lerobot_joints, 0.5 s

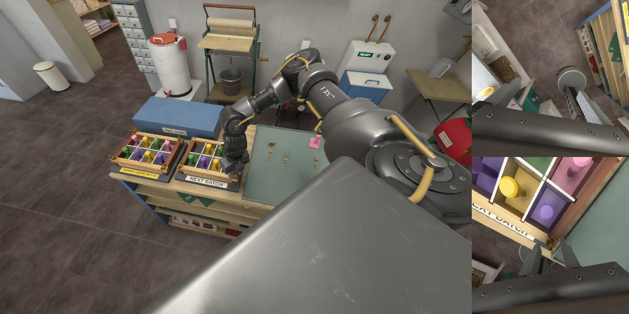R joints 84 38 -120 109 -59 -15 -19, 441 -279 953, 0 0 -100, -5 -100 0, 37. L joints -15 134 20 108 -74 39 127, 414 481 1359, 0 0 -100, 0 -100 0, 110. Torso joints 920. Base. Head -36 53. Camera 110 -44 1607, 49 -36 -80, -59 -81 0
{"right_j1.pos": 84.3, "right_j2.pos": 37.9, "right_j3.pos": -119.6, "right_j4.pos": 108.7, "right_j5.pos": -59.5, "right_j6.pos": -14.6, "right_j7.pos": -19.1, "right_grip.pos": 34, "left_j1.pos": -15.0, "left_j2.pos": 133.7, "left_j3.pos": 19.8, "left_j4.pos": 108.0, "left_j5.pos": -74.0, "left_j6.pos": 39.2, "left_j7.pos": 127.5, "left_grip.pos": 100, "t1.pos": 919.6, "forward.pos": 0.0, "left.pos": 0.0, "turn_left.pos": 0.0, "pan.pos": -36.1, "tilt.pos": 52.8}

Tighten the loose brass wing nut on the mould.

{"right_j1.pos": 87.9, "right_j2.pos": 36.2, "right_j3.pos": -125.9, "right_j4.pos": 109.2, "right_j5.pos": -54.7, "right_j6.pos": -13.1, "right_j7.pos": -83.5, "right_grip.pos": 34, "left_j1.pos": -15.0, "left_j2.pos": 133.8, "left_j3.pos": 19.8, "left_j4.pos": 108.0, "left_j5.pos": -74.1, "left_j6.pos": 39.4, "left_j7.pos": 127.4, "left_grip.pos": 100, "t1.pos": 918.5, "forward.pos": 0.0, "left.pos": 0.0, "turn_left.pos": 0.0, "pan.pos": -36.1, "tilt.pos": 52.8}
